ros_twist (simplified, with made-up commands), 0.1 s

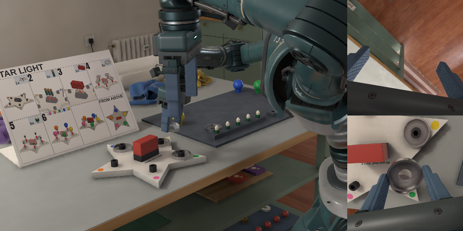R 433 -157 105, 17 -5 -98, -28 -96 0, 55. L 269 318 329, 0 0 -100, 0 100 0, 110. Base. Camera 71 1070 562, 26 -91 -32, -96 -26 -5

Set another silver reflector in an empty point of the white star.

right_twist: {linear: {x: 0.013, y: 0.228, z: 0.000}, angular: {x: 0.00, y: -0.13, z: -0.01}}
right_gripper: {position: 0.045}
left_twist: {linear: {x: 0.000, y: 0.000, z: 0.000}, angular: {x: 0.00, y: 0.00, z: 0.00}}
left_gripper: {position: 0.110}
cmd_vel: {linear: {x: 0.000, y: 0.000}, angular: {z: 0.00}}
